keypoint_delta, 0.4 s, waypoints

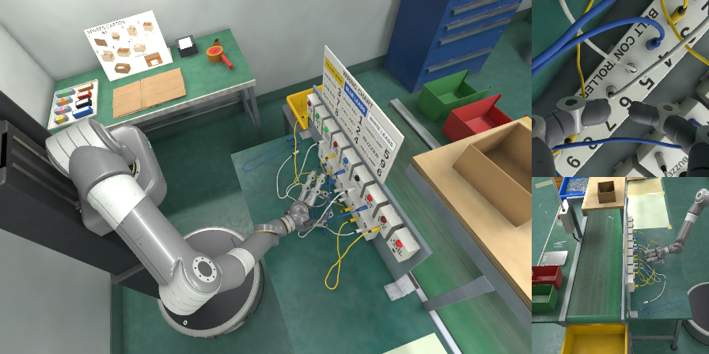R 122 933 479, 85 17 50, -20 -79 59, 17, tips 0 -21 158, 30 125 157, 0 18 160, -30 127 155. Base. Camera 1781, -11 83 54, 99 13 0

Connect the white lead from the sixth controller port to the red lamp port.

R458474517484517518491521509t500501500i500500500m500501499r500499501 B500500500
